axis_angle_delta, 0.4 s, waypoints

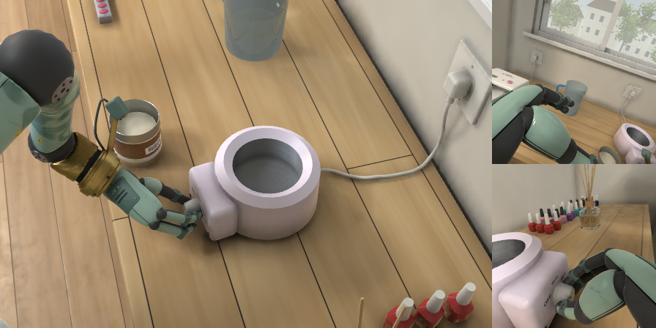R 392 -318 33, 61 -46 -64, -61 -79 -1, 17, tips 12 23 104, 21 54 105, 6 53 105. L 443 34 282, -15 -87 -46, -99 17 0, 81, tips 13 10 103, 18 -89 104, 3 -89 105. Camera -30 -603 769, 56 27 -78, 47 -88 4

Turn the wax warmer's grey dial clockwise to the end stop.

right position: 0.0 -0.2 -0.1; rotation: 0.79 -0.61 -0.02 27.1; gripper: 0.3; thumb: 0.3 1.7 -0.6; index: -0.2 -0.8 -0.2; middle: -0.1 -0.8 -0.3
left position: 0.1 -0.1 0.0; rotation: 0.83 0.40 0.39 0.1
